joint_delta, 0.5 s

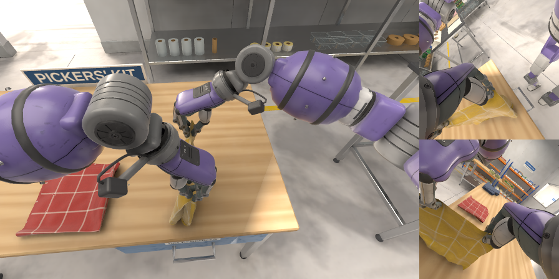R joints 77 35 -66 99 95 -57 -39, 447 20 1005, 1 21 -98, 2 98 21, 0, tips 16 34 124, 21 48 125, 4 48 124, -12 47 122. L joints 77 38 -70 134 74 -81 -2, 287 22 1004, 0 21 -98, 2 98 21, 0, tips 18 -48 121, 23 -60 127, 4 -53 125, -13 -49 122. Torso joints 496. Base. Head -5 52. Camera 124 -6 1382, 61 -5 -79, -9 -100 0

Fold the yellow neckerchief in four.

R423577543493581514361500t505540479i497477487m502490494r500501500 L511368425423427474563500t502474484i495528487m500510495r500501500 B500500500 E499500
